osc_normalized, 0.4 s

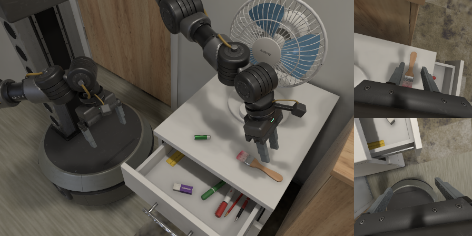R 326 -114 618, 21 0 -98, 0 -100 0, 110. L 758 80 686, 42 0 -91, 0 -100 0, 43. Camera 824 -400 1272, -42 53 -74, 78 63 1

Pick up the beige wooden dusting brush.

[-0.001, 0.002, -0.203, 0.000, 0.000, 0.000, -1.00, 0.001, 0.000, -0.199, 0.000, 0.000, 0.000, 0.21]
